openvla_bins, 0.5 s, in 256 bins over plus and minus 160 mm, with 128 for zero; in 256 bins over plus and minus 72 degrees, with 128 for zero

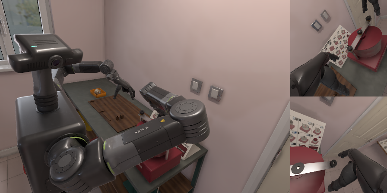R 109 155 821, -8 90 43, 100 7 4, 96, tips 15 -11 123, 24 103 125, 6 106 126, -10 40 66, -21 39 60. L -137 7 1046, -8 90 43, -98 -1 -17, 96, tips 15 12 123, 24 -105 125, 6 -106 125, -10 -40 66, -21 -39 59. Base. Camera 812, 8 -90 -43

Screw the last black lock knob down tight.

161 153 61 135 55 93 255 128 128 128 128 128 128 128 128 128 128 128 128 128 128 128 128 128 128 128 128 128 255 128 128 128 128 128 128 128 128 128 128 128 128 128 128 128 128 128 128
